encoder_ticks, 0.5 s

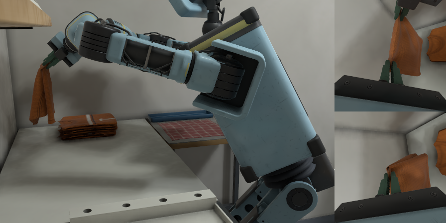R joints 125 16 -77 55 -114 59 -73, 796 -108 1117, 75 22 -62, -55 -32 -77, 6. L joints 136 16 -95 80 56 -64 0, 715 27 1120, 83 -11 -55, -55 -30 -78, 6. Torso joints 386. Base. Camera -13 1209 1251, 23 -95 -23, -97 -23 -1
3473,2235,1178,2679,752,2718,1217,6,3591,2228,969,2961,2680,1320,2045,6,386,0,0,2048

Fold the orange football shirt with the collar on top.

3467,2219,1206,2525,804,2668,1066,4,3570,2096,964,2762,2690,1370,1988,3,387,0,0,2048
